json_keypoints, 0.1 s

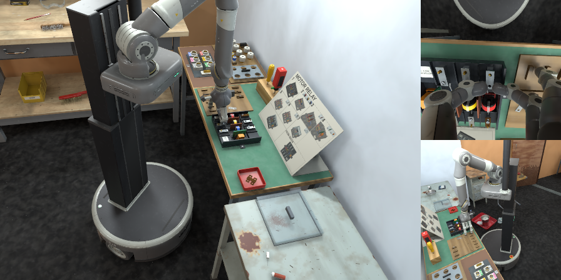R 301 303 42, 8 5 -100, -66 75 -2, 7, tips 0 -18 159, 30 94 176, 0 13 160, -30 94 176. Base. Camera 702 -803 1081, -26 65 -72, 89 45 9
{"arm": {"points": [291.7, 297.3, 161.7, 310.0, 292.7, 42.5, 292.1, 313.4, 42.0], "thumb": [0.0, -18.1, 158.6], "index": [30.3, 94.3, 176.3], "middle": [0.0, 12.5, 160.2], "ring": [-30.3, 94.4, 176.2]}, "base": [0.0, 0.0, 0.000]}

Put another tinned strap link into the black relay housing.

{"arm": {"points": [291.7, 297.6, 161.5, 312.1, 290.4, 42.3, 289.9, 316.0, 41.8], "thumb": [0.0, -22.2, 158.6], "index": [30.3, 94.2, 176.3], "middle": [0.0, 16.5, 159.2], "ring": [-30.3, 94.1, 176.3]}, "base": [-0.1, 0.0, 0.000]}
